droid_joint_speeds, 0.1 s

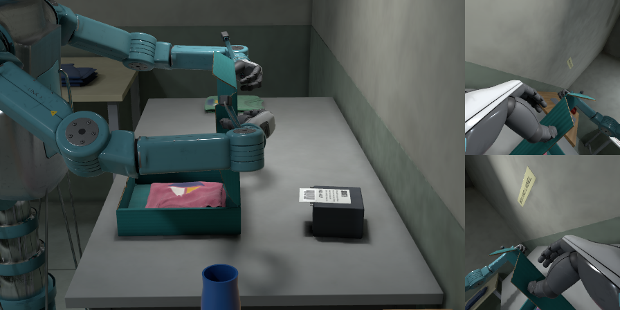R joints 62 32 -39 49 132 -80 -3, 559 -171 275, -50 85 -15, 86 51 1, 42, tips 15 18 124, 21 75 125, 4 76 126. L joints 64 33 -49 52 140 -75 -5, 559 149 274, -51 -85 -14, -86 52 -2, 42, tips 15 -19 124, 21 -76 125, 4 -75 125. Torso joints 331. Base. Camera 533 -1470 681, 1 94 -35, 100 -2 -1

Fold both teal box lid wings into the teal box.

[-0.08, 0.03, 0.01, 0.20, -0.01, 0.12, 0.07, 0.56, 0.000, 0.000, 0.000, 0.000, 0.000, 0.000, 0.000, 0.000, 0.000, -0.06, 0.04, 0.01, 0.19, -0.01, 0.11, 0.06, 0.56, 0.000, 0.000, 0.000, 0.000, 0.000, 0.000, 0.000, 0.000, 0.000, 0.000, 0.000, 0.000, 0.00]
